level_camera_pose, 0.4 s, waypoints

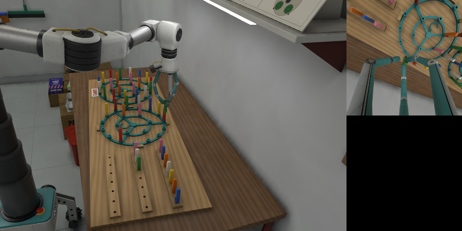R 11 604 1038, 0 100 0, -24 0 97, 16, tips 0 -20 200, 11 5 199, -10 4 199. Base. Camera 769, 4 54 84, 100 -7 0
R503651510500600500476500597016t500500500i500500500m500500500 B500500500

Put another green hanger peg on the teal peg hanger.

R503667510499600497473503596001i493499498m507500498
